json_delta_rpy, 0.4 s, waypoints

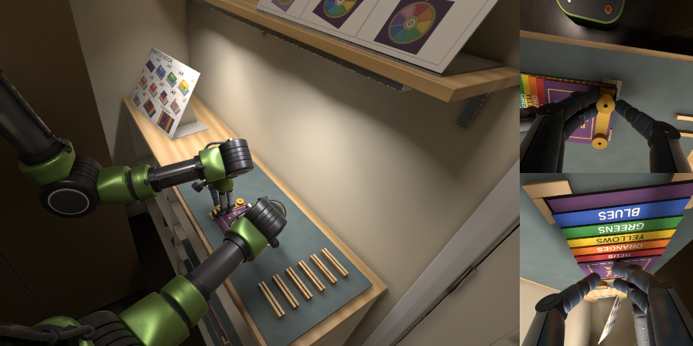R 561 115 937, -4 67 -74, -100 -5 1, 16, tips 0 -16 145, 12 16 147, -12 16 147. L 502 191 933, 1 0 -100, -10 99 0, 20, tips 0 20 145, 12 -17 146, -12 -18 146. Camera 263 -350 1527, 44 66 -61, 87 -48 11

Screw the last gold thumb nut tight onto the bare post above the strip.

{"right": {"position": {"x": -0.7, "y": 0.3, "z": -3.6}, "rotation": {"roll": -0.1, "pitch": -0.2, "yaw": 0.1}, "grip": 0.13, "thumb": {"thumb_x": 0.0, "thumb_y": -0.1, "thumb_z": 0.0}, "index": {"index_x": 0.0, "index_y": 0.0, "index_z": 0.7}, "middle": {"middle_x": 0.0, "middle_y": 0.1, "middle_z": 0.0}}, "left": {"position": {"x": 0.5, "y": -0.5, "z": -0.4}, "rotation": {"roll": -0.1, "pitch": 0.3, "yaw": -37.7}, "grip": 0.00, "thumb": {"thumb_x": 0.0, "thumb_y": -15.7, "thumb_z": -6.2}, "index": {"index_x": 0.0, "index_y": 11.6, "index_z": -4.6}, "middle": {"middle_x": 0.0, "middle_y": 10.7, "middle_z": -4.2}}}
